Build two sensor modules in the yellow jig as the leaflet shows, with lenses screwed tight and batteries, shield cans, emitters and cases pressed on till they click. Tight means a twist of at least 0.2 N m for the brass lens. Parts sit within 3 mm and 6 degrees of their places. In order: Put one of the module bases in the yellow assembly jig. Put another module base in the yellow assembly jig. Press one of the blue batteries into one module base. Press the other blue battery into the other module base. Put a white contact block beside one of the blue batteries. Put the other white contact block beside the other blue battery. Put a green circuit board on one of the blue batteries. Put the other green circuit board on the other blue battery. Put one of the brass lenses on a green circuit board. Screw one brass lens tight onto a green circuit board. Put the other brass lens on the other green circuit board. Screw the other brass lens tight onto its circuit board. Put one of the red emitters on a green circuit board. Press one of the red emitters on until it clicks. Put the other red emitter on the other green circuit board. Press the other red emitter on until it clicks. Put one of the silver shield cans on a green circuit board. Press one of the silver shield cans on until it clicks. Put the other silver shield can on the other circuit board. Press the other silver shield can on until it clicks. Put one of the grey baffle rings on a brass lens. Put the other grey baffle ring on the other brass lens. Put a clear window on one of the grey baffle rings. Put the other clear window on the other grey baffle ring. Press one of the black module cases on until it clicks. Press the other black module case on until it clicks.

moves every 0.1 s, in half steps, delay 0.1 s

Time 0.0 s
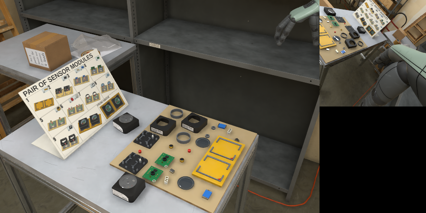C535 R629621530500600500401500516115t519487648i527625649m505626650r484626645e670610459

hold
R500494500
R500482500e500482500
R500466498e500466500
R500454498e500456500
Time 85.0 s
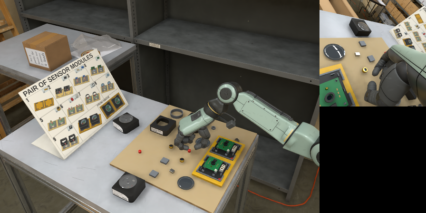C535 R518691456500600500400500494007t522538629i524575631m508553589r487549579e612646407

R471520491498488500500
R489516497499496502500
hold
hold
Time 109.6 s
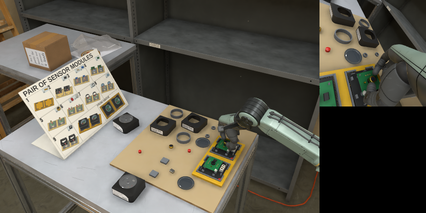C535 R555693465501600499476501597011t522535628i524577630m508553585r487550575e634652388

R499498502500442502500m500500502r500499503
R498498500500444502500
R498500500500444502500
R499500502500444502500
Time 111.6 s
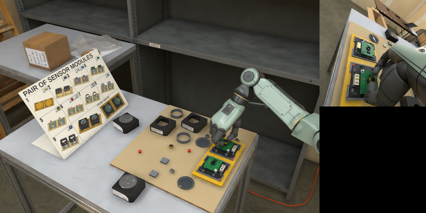C535 R553693465500600500416500446010t522536628i524577630m508553589r487548580e620646413

hold
R500500500500502500500t500503500i501495500
Ri501495500
Ri501495500
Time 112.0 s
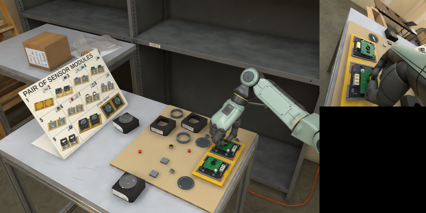C535 R553693466500600500415500447003t522540629i524571631m508553589r487548580e620646413

Rt500499499i500498499r500500499
R502500500500504500500t501504497i501496496m500500497r500500497
R502500500500518500500t501508496i501493495m500500496r500500496
R500500500500534500500t501509496r500500496
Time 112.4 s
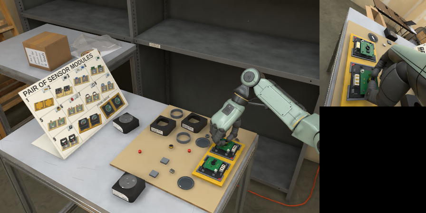C535 R553693466500600500414500449003t522539628i525569630m508553587r487548578e620647413

R502500500500552500500t501510496i501491496m500500496r500500497
R502500501500568500500m500500496r500500497
R502500501500576502500i502490495m500500496r500500497
R502500500502578501500i502490495m500500496r500501497
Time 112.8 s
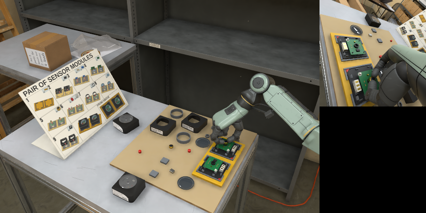C535 R553693466500600499400500498002t522540628i524569630m508553582r487549573e628650400

R504500499502572500500m500500496r500501497
R502500500502566500500
R502502500502562500500m500501497r500501497
R502500500502560501500
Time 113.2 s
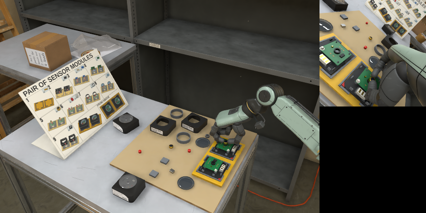C535 R554693466500600499410501543002t522540628i524569631m508553578r487550570e633651391

R502500500502558500500
R501500498502556500500r500502499
R501500498502556500500
R501502498500556500500
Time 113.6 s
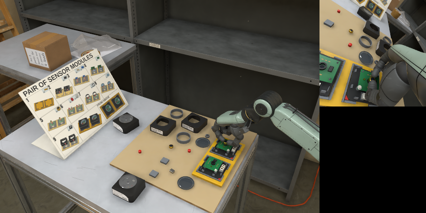C535 R554693466500600500437500578003t522540628i524569631m508554576r487551568e637652386

R501502498500556500500
R501500498500558500500
R501502498500562498500
R501502498500566498500
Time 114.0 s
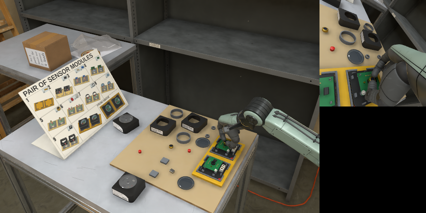C535 R555693465499600500478500597003t522540628i524569631m508554576r487552568e635652387

R500502498500570498500
R500502498500574498500
R500502498500576498500
R500502498498576499500
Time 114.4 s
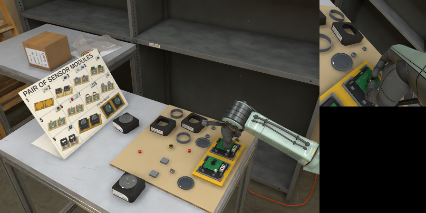C535 R555693465500600501539499592003t522540628i524569631m508554576r487552568e622650394

R500502498498570499500
R500500498498554499500
R500500498498536499500
hold
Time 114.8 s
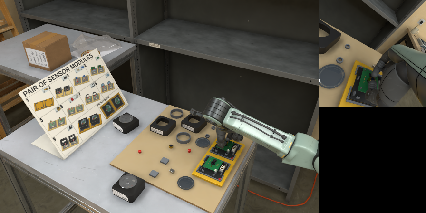C535 R555693465500600501572500570003t522540628i524569631m508554576r487552568e612648399

hold
Rt502508497i502491496
R500502500500496500500t501503499i501496499
R500502502500484500500t499500500i499500500
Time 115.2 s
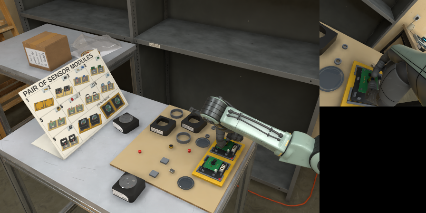C535 R555693464500600500574500567003t522540628i525569631m508554576r487552568e610647400

R500502502500468500500t499499500i499501500
R500502502500446500500i500502500
R500500502500428502500t500499500
R500500502500422502500t500497500i500503500
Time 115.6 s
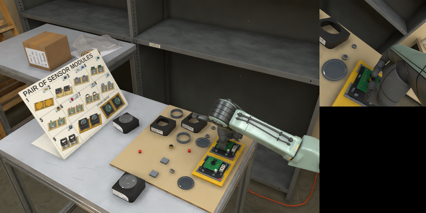C535 R555693465501600500549500587005t522539628i524571631m508554576r487552568e616649397

R500500502500422502500t500494500i499504499
R500500502500426502500t500496500i499504500m500499502r500499502
R499500502502430501500t500499500i499503500m500499507r500498506
R499498502502434501500t501502500i500502500r500499506
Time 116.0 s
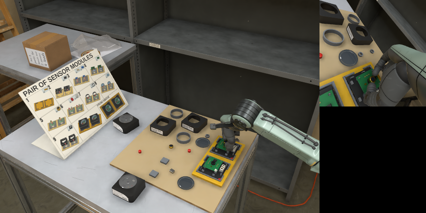C535 R555693465501600499494501600011t522534628i524575631m508553577r487551569e630651390

R500498500500438502500m500500507r500499507
R500498500500440502500m500500507r500499506
R499498502500442502500r500498505
R499500502500444502500
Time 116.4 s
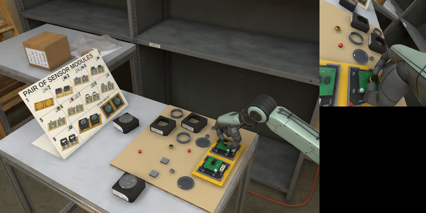C535 R554693466501600500444501583010t523536628i524576630m508552588r487549578e636652386

R498500500500444502500
R498500500500444502500
R498500500500444502500m500500501
R498500500498442500500
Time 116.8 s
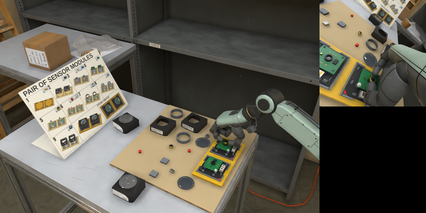C535 R554693466500600501417500556010t523536628i524577630m508553589r487548579e636652387

R496498501498438500500
R498498500498434500500
R498500500500428500500
R498500500500424500500
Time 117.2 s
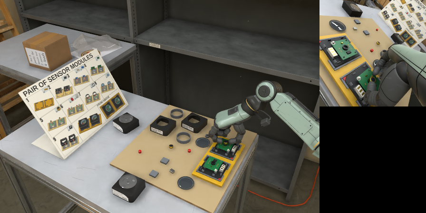C535 R554693466500600501401500511010t523536628i524577630m508553590r487548579e631651394

R498500499498424499500
R498498499498428499500
R498498500498444499500
R500500500498462499500
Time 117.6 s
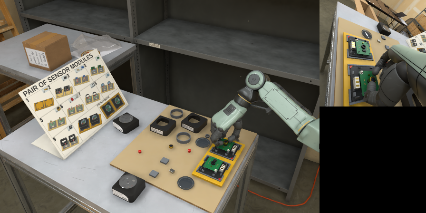C535 R553693466499600501410500456010t523536628i524577630m508553590r487548579e623648409

R501500498500482498500
hold
hold
R500500500
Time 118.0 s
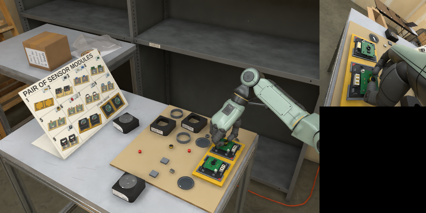C535 R553693465500600500416500446010t523536628i524577630m508553590r487548579e620647413

Rt499502500i500498500
Rt499504500i500495500
hold
Ri500495500
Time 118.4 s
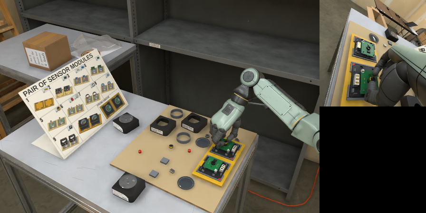C535 R553693465500600500416500446004t522539628i524573631m508553590r487548579e620646413

R500500500500502500500t500502500i500495500
Ri500495500
R500500500t500499500i500499499
R500500500500502500500t501503498i501496497m500500498r500500498
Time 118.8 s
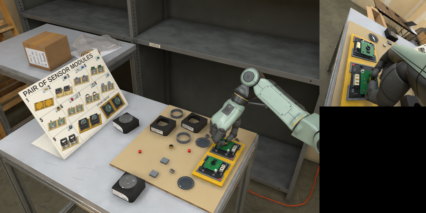C535 R553693465500600500415500447002t522540629i524569631m508553590r487548579e620646413

R500500500500506500500t501507496i501493495m500499496r500500496
R500500500500520500500t501505498i501495498
R502500500500536500500t501507498i501493498m500500496r500500496
R502500501500556500500i501493497m500500496r500500497
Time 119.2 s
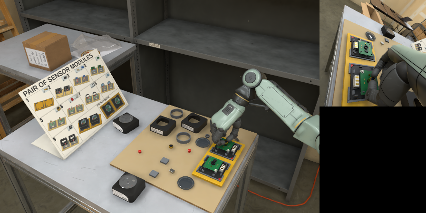C535 R553693466500600500410500457002t522540628i524569630m508552586r487548576e621647411

R502502501500572500500t501508497i501492496m500500496r500500497
R502502500500576502500t502509496i502491495m500500496r500501497
R502502500502576501500
R504502499502572500500t502510496i502490495m500500497r500501497
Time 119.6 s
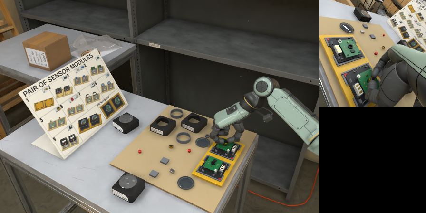C535 R553693466500600499400500509001t522540628i524569631m508552581r487549571e628650399

R504502499502566500500
R502502500502562500500t502511495m500501497r500501498
R502502500502558500500
R501502498500556500500i502489494m500501498r500502499
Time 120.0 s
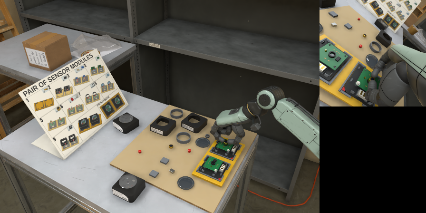C535 R554693466500600500417500556002t522540628i524569631m508553577r487550569e634651389

R501502498500556500500
R502504500502556500500
R502504500502556500500
R501504498500558498500
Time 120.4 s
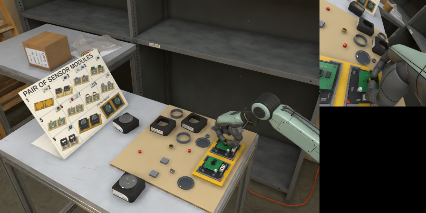C535 R554693466499600500448500585002t522540628i524569631m508553576r487552568e637652386

R501504498500560498500
R501504498500562498500
R501504498500566498500
R501504498500570498500
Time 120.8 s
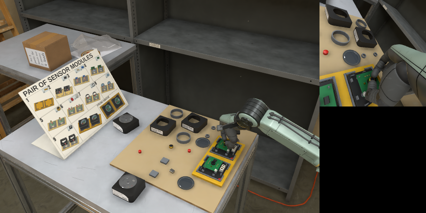C535 R555693465499600500499500600002t522540628i524569631m508553576r487552568e631651389

R499504496500576498500
R499504496500578498500
R499504496498578499500
R500504498498568499500
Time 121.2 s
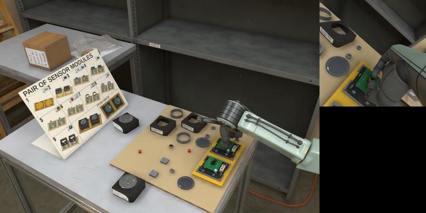C535 R555693465499600501555500584002t522540628i524569631m508553576r487552568e617649396

R500502498497550497500
R500502498497530497500
R500502498498514499500
hold
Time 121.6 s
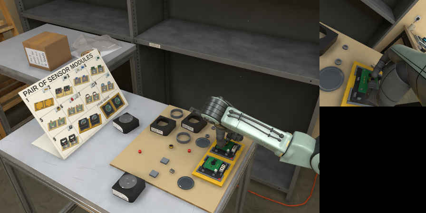C535 R555693465500600501574500567002t522540628i524569631m508553576r487552568e610647400

hold
R500504500t501508497i502492496
R500504500500494500500t500503499i500497499
R500504500500482500500t500499500i499500500
R500504500498466499500i500501500
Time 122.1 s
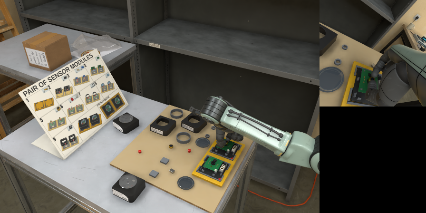C535 R555693465500600501574500567002t522540628i525569631m508553576r487552568e610647400

R500504502498448499500t500498500
R500502502500432500500i500502500
R500500502500426502500t500496500i499503500
R500500502500424502500t500494501i499508500m500499504r500499503
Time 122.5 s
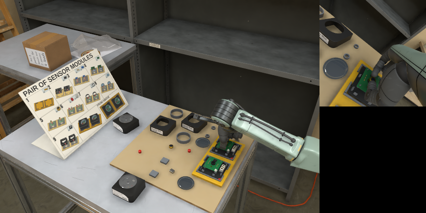C535 R555693465501600499544500590005t522538628i525571631m508553576r487552568e619650395

R500500502502426501500t500497500i499505499m500500507r500499506
R499500502502428501500t500500501m500500507r500499506
R498498500500432502500t500502500m499500507r500499506
R498498500500436502500m499499506r500498505
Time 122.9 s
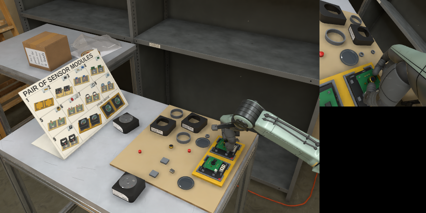C535 R555693466501600500490500599011t522534629i523577630m509553582r487551573e632651389

R498498500500440502500m500500505r500498505
R499500502500444502500
R499500502500444502500
R498500500500444502500
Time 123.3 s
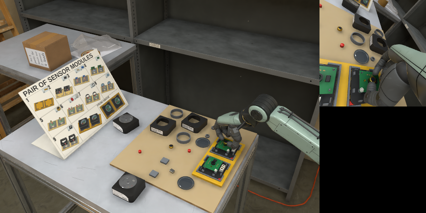C535 R554693466501600500447501585010t522536629i523577630m508552589r487548579e636652386

R498498500500444502500
R498500500500442500500
R499500502500440500500
R499498502500440500500
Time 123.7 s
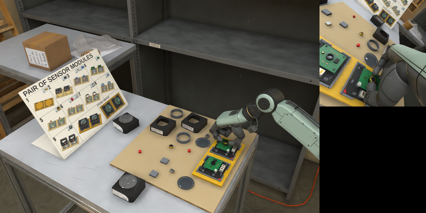C535 R554693466501600500415500553010t522536629i523577630m508553589r487548580e635652388

R498500500498436500500
R498500499498430500500
R498500500498426500500
R498500500498426500500
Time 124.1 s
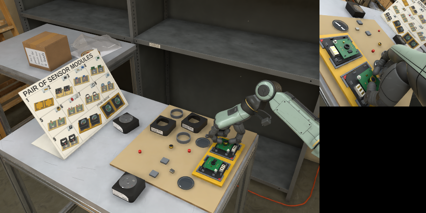C535 R553693466500600501400500506010t522536629i523577630m508553589r487548580e629651397

R498498499500426498500
R498498499500426498500
R498500499498426499500
R500500498498426499500
